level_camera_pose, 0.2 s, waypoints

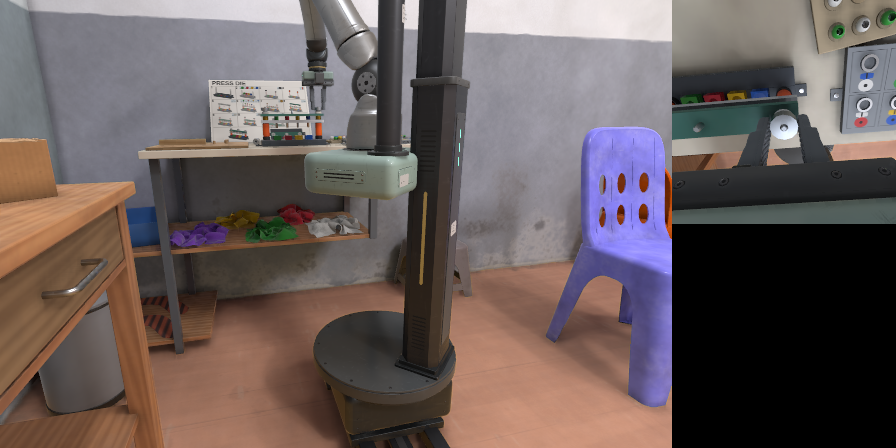R -66 -65 1461, 0 100 0, 97 0 23, 29. Base. Camera 876, 0 26 97, 100 1 0
R483484615500600500597500523029 B500500500

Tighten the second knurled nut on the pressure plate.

R483484615500600501598500517000
